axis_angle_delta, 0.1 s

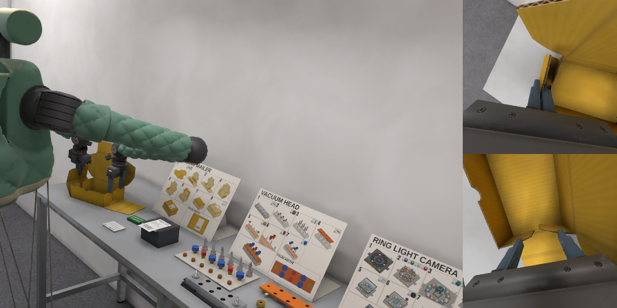R 656 -24 929, 1 11 -99, 100 0 1, 69. L 658 211 957, 21 20 -96, 0 -98 -21, 2. Base. Camera -1050 -1395 1704, 88 40 -25, 43 -89 11

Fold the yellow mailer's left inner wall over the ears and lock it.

right position: -0.2 -0.1 -1.2; rotation: -0.59 0.80 0.11 0.8; gripper: 7.0
left position: 0.0 -1.8 0.4; rotation: -1.00 -0.02 0.00 2.3; gripper: 1.8
base: 0.0 0.0 0.0
